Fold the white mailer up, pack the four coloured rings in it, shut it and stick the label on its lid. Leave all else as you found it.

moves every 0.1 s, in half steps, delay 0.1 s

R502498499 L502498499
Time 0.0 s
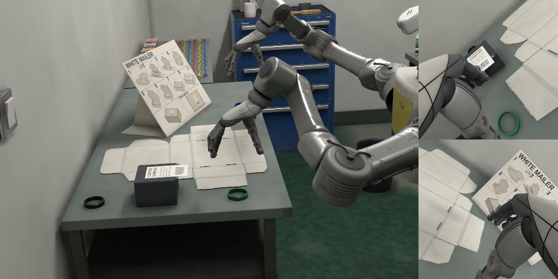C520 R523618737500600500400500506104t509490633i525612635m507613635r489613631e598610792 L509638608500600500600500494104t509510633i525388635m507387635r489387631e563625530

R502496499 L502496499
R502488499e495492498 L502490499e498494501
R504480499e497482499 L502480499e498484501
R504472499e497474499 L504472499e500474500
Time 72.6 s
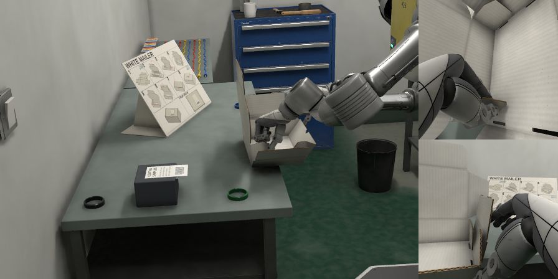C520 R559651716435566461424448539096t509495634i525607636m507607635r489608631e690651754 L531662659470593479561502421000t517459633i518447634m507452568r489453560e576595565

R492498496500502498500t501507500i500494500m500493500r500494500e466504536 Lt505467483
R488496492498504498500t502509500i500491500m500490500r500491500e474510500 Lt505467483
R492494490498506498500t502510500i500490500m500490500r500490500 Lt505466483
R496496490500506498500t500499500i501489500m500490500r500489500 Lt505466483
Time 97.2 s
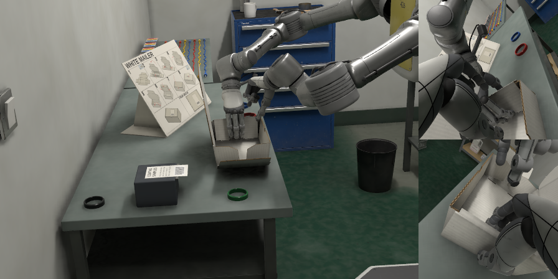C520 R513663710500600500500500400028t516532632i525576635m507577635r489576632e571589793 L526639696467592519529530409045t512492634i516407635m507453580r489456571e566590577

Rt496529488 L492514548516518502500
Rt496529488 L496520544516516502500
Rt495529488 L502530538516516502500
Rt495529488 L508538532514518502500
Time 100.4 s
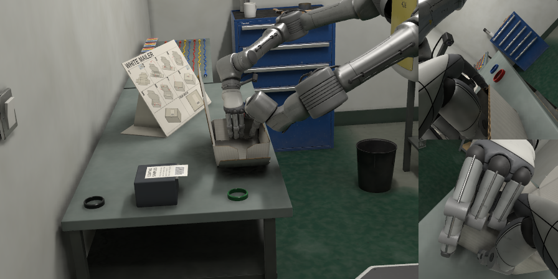C520 R513663710500600500500500400025t516533632i525574635m507575635r489575631e570590793 L525658713480585549490548413046t512492634i516407635m506452577r489456571e562597591

R502502502t499539481i498476491r500492498
Rt499539481 Lm501503505
R502504504t499539481
Rt499539481 Lm501503506
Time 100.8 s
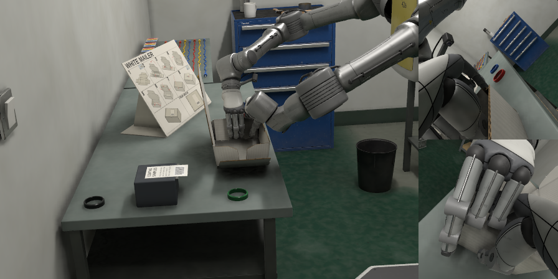C520 R513663710500600500500500400024t516534632i525574635m507575635r489574632e571590793 L526658712480585549490548413046t512492634i516407635m507453578r489456571e562597591

Rt499539481
Rt499539481 L496528500m500503505
Rt499539481
Rt498539481 Lm499502504
Rt498537482i497477492m499489497r500494499
Rt496530487i498482494m500491498r500495499
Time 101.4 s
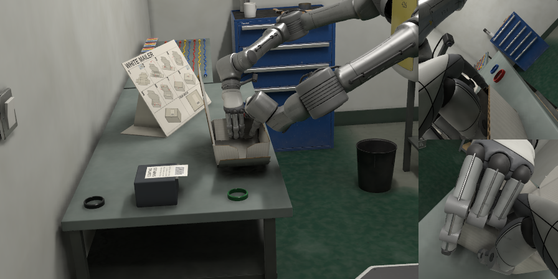C520 R513663710500600500500500400024t516534632i525574635m507575635r489574632e571590793 L526657712480585549490548413045t512492634i516407635m507454580r489456571e562597591

Rt494523491i498486496m500494498
R502504502t492515495i499491498m500496499r500496499
Rt493511497i499493498m500497499
Rt494509498i500494499r500497499 L496532500
Rt495508498i500495499 L496534500
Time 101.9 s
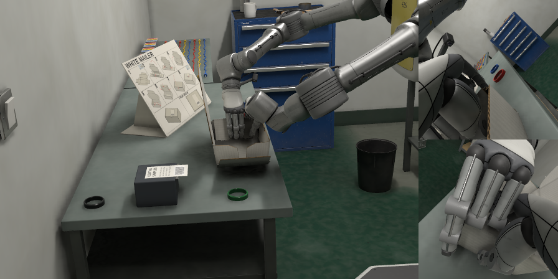C520 R513663710500600500500500400027t516532633i525574635m508576636r489575632e571590793 L526657712480585549490548413045t512492634i516407635m506454580r489456571e562597591

Rt495507498i500496499m499497499 L496536502m500502503
Rt496506498r500498500 L498538502
Rt496506498i500497499m499498499 L498542500496500498500
Rt496506499 L498544500m500503502
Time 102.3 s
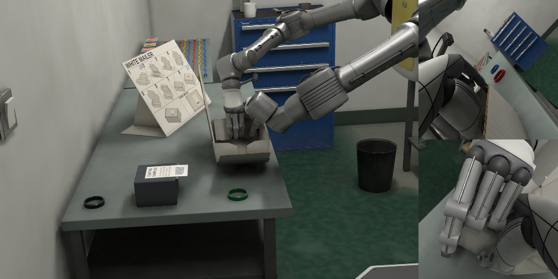C520 R513663710500600500500500400028t515531633i525574635m507576635r489575632e571590793 L525658713480584550490549413046t512492634i516407635m506453580r489456571e562597591

Rt496505499
Rt497505499i500498500m500498500
Rt497505499 Lm500505502
Rt497505499
Rt497505499
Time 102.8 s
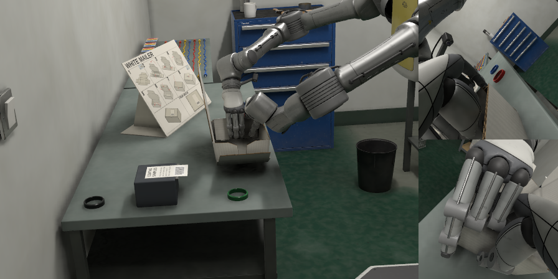C520 R513663710499600500500500400029t515530634i525575635m507576635r489575632e571590793 L525658713479584550489549413046t512492634i516407635m507452579r489456571e562597591

Rt497505499 L498544500m501506503
Rt497506498i500497499
Rt497512497i499493499m500495499r500496499 L498532500496500496500
Rt498518494i499489498m500493498r500495499 L498518500496502496500
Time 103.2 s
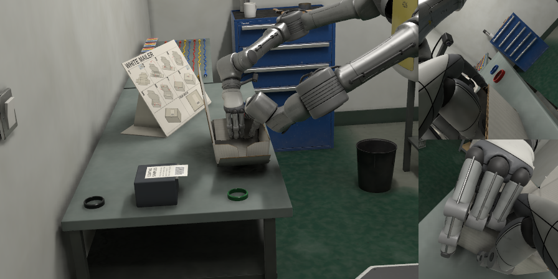C520 R513663710500600500500500400028t515531633i525575635m507576636r489575632e571590793 L526658712480584550489548413045t512492634i516407635m507454579r489456571e562596591

Rt497518495 L500504502496504496500
Rt497518494i499489497m500493498 L500488502m499503502
Rt497517494r500495499 L502466502498502498500m499501500
Rt497517495 L504442500m499498500
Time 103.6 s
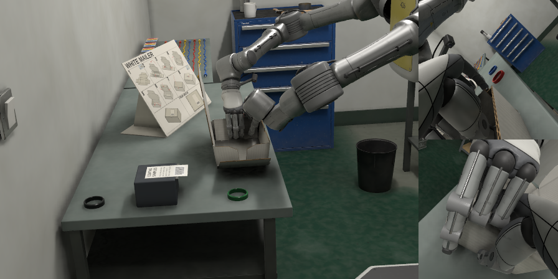C520 R512663710500600500500500400024t516533633i525573635m507575635r489574632e571590794 L525654713482586549488547413043t512492634i516407635m507458582r489456571e559590591

Rt497517495 L514436500500500498500m500496500
Rt497517494 L524440504500498494500m500496499
Rt496517494 L538454508500496492500m500497499
Rt496517494 L552474510500496492500
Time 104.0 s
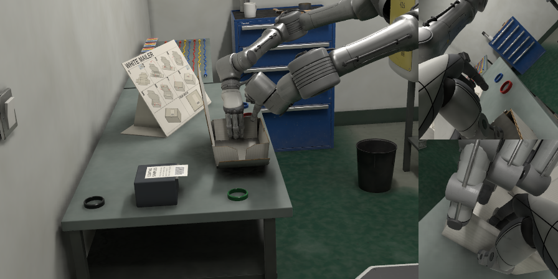C520 R512663710500600500500500400025t516533633i525573635m507575635r489574632e571589794 L528643713484586548490547412045t512492634i516407635m507454581r489456571e558583589

Rt496517494 L554500512500498494500
Rt496517495 L546522510
Rt496517495 L528538506500500500500
Rt496517495 L512546500
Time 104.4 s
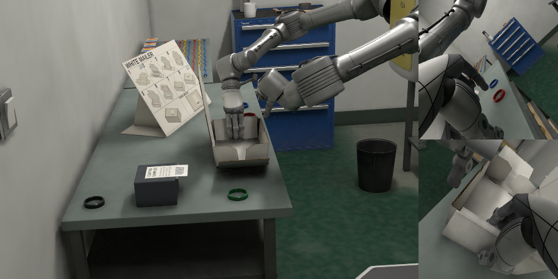C520 R512663710500600500500500400025t516533633i525573635m507574635r489574632e571589794 L539644716486587548493547412045t512492634i516407635m507453581r489456571e560588587

Rt496518494 L504534498
Rt495518494
Rt495518494
Rt495518495
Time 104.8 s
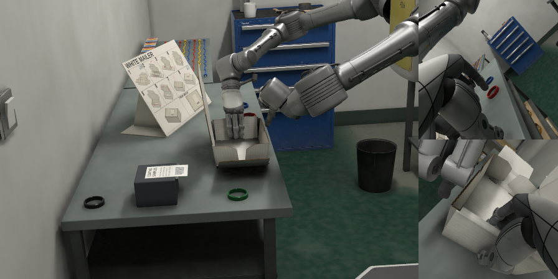C520 R512663710500600500500500400024t516533633i525573635m507574635r489574632e571589794 L539650716486587548493547412045t512492634i516407635m507453581r489456571e562594588

Rt495518495
Rt495518494 L494500500500496500500
Rt495518494 L484500502500492500500
Rt494518494 L484498502
Rt494517494 L488498502
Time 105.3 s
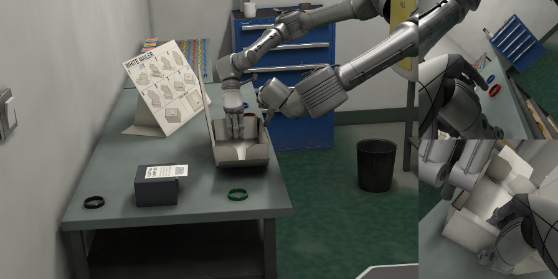C520 R512663710500600500500500400024t516533633i525573635m507574635r489574632e571589794 L537650716485587547496547412045t512492634i516407635m507453581r489456571e562595588

Rt494517494 L490500500
Rt494517494 L490498498
Rt494518494m500495499 L490498498
Rt494518494
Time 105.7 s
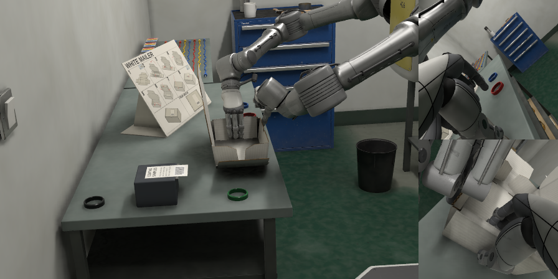C520 R512663711500600500500500400024t516533633i525573635m507574635r489573632e571589794 L535650716485587547496547412045t512491634i516407635m507453581r489456571e562594589

Rt493518494 L496500498500500502500t500501500
Rt493518494
Rt494515495i500492498m500496499
R506504498t497506498i500497499m500498499r500499500
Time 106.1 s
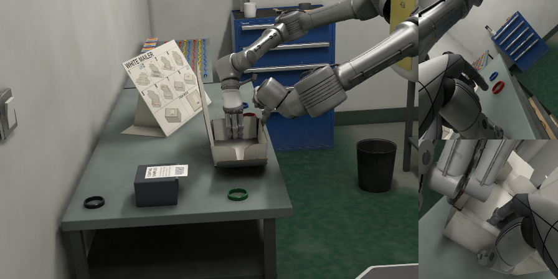C520 R512663711500600500499500400025t516533633i525573635m507574636r489573632e571589794 L535650716485587547497547412044t512491634i516407635m507453581r489456571e562595589

R506508498t500499500i500501500m500501500r500501500 Lt500502500
R506510496
R506512496i500501500m500501500r500501500
R504510496t500501500m500501500r500501500
R504508496
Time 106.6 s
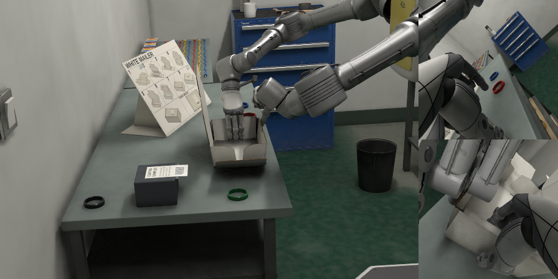C520 R512664710500600500499500400030t515529633i525575635m507576636r489575632e571590793 L534650716485587547497547412045t512492634i516407635m507453581r489456571e562595589

R504508496
R504508496t501503499
Rt501504499 L500498498
Rt501505499 L498498498
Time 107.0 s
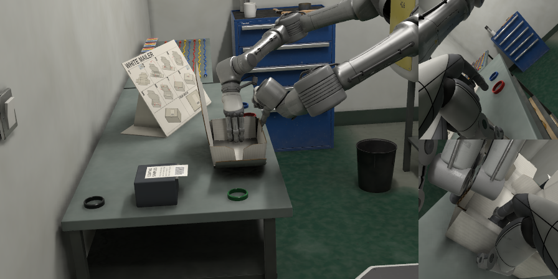C520 R512666709500600500500500400032t515528633i525575635m507576635r489576632e571591793 L534650716484587547497547412045t512492634i516407635m507453581r489456571e562594589

Rt501506499 L496498498
L496498498
Rt501507498r500499499 L494500498
Rt501507498m500501501
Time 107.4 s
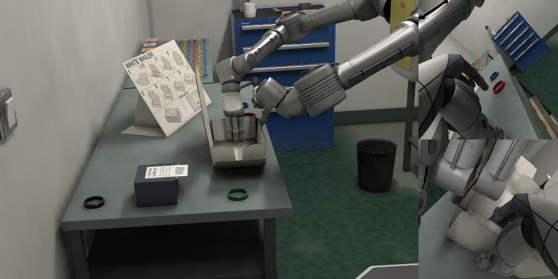C520 R512666709500600499499499400032t515528633i525575635m507576635r489576632e571591793 L533650716485587547497547412045t512492634i516407635m507453581r489456571e562594589

Rt501508498i499499500
Rt500499501i500502501 L498498498t500502500
Rt500504500i500498500m500499500
Rt500510498i500495499m500497499
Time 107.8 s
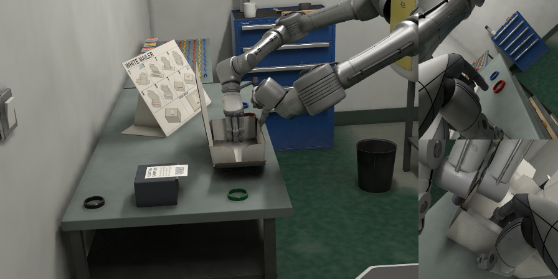C520 R512666709500600499499499400032t515527634i524575635m507576635r489576631e571591793 L533650716485587547497547412045t512492634i516407635m507453581r489456571e561594590

Rt501513497i500495499r500499500 Lt500501500
R504506500t500508499i500497500m500498500
R504508498t500506499i500498500
R504510498t500504499i500499500m500499500
Rt500503499m500501500 L496498500
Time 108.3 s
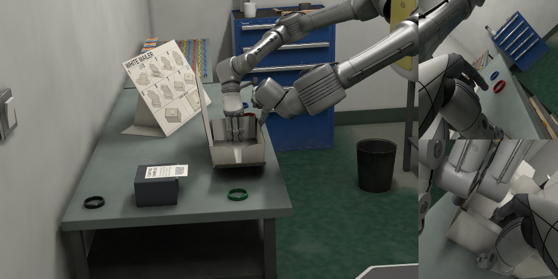C520 R512666709500600499499499400031t515527634i524574635m507574635r489575631e571591792 L533650716485587547497547412045t512492634i516407635m507453581r489456571e561594590

Rt500502500i500501501
Rt500502500 L494500498
Rt500505500 Lt500499500
Rt500503499m500499500 L494500498
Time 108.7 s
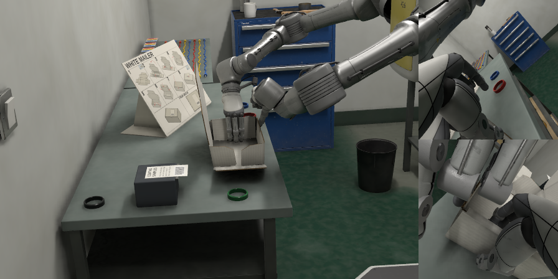C520 R512666709500600499499499400032t515526634i524573635m507575635r489575631e571591792 L533650716485587547497547412045t512492634i516407635m507453581r489456571e561594590

hold
Rt500502499i501502500
Rt500502500m500500501
Rt500503500i501503501
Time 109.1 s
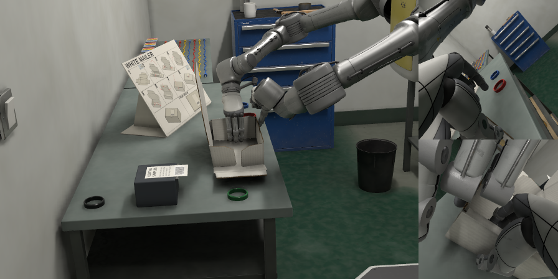C520 R512666709500600499499499400032t515526634i524573635m507574635r489575631e571591792 L532650716485587547497547412045t512491634i516407635m507453581r489456571e561593590

Rt500507499i500502501
Rt501516497i500497500m499498500r500498500
R504506502t503529491i499490497m499494498r500496499
R502502504t505541483i498481494m499489496r500494499
R502498502t504539483i498481494
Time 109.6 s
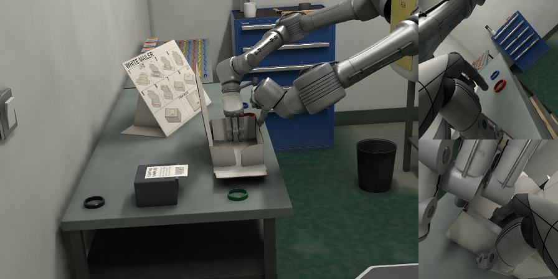C520 R512666709500600499499499400028t515529634i524573635m506573635r489574631e571591793 L532650716485587547497547412045t512491634i516407635m507453581r489456571e561593590

R504494500t503533485i499481494m500489497r500496499
R506492500t502531485m500489497r500496499 Lt500499500
R508492502t502531485i498481494m500489497r500496499 Lt500499500
R506492502502500500500t502530485i497482494m500490497 L500498500
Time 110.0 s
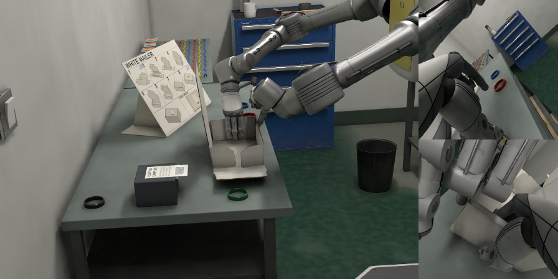C520 R512666710500600499499499400009t517541631i525565633m506566633r489568630e571591793 L532650716485587547497547412045t512491634i516407635m507453581r489456571e561593590

R504494502t502531485m500490497r500498500
R504494500t502531484i498483493m500490496r500498500
R504494500t502532484i499482493m500489496
R506494502t501532484i499481493r500497500
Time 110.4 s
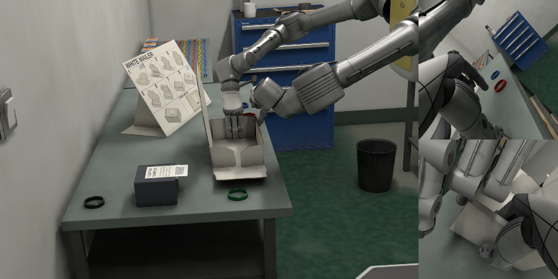C520 R512665711500600500499500400005t517542632i523563634m507564634r489566630e571590794 L532650716485587547497547412043t512490634i516407635m507453581r489456571e561593590

R506494502t501532484
Rt501533483m499488495r500497499 L500500498
Rt501533483i497481492r500496499
Rt501534483m499488495 Lt500503500
